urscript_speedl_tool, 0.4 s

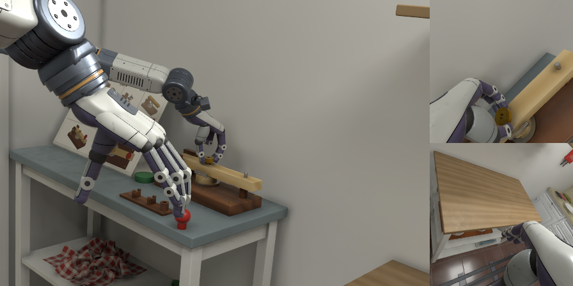R -82 247 680, 0 100 0, 100 0 1, 96, tips 15 -12 123, 21 106 124, 4 106 125, -13 107 122, -28 104 102. L 18 426 1537, -1 100 0, -82 -1 -57, 23, tips 16 -29 124, 23 -66 125, 6 -67 125, -10 -40 58, -21 -41 53. Base. Camera 1409, 2 24 97, 100 -8 0

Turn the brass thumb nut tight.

speedl(in_tool([0.000, 0.000, 0.000, 0.00, 0.00, 0.00]), a=5) # right
rq_move(0) # right
set_thumb([0.000, 0.000, 0.000]) # right
set_index([0.000, 0.000, 0.000]) # right
set_middle([0.000, 0.000, 0.000]) # right
set_ring([0.000, 0.000, 0.000]) # right
set_little([0.000, 0.000, 0.000]) # right
speedl(in_tool([0.000, 0.000, 0.002, -0.01, 0.00, 1.28]), a=5) # left
rq_move(232) # left
set_thumb([0.000, 0.000, 0.000]) # left
set_index([0.000, 0.000, 0.000]) # left
set_middle([0.000, 0.000, 0.000]) # left
set_ring([0.000, 0.000, 0.000]) # left
set_little([0.000, 0.000, 0.000]) # left
set_base([0.000, 0.000, 0.000])
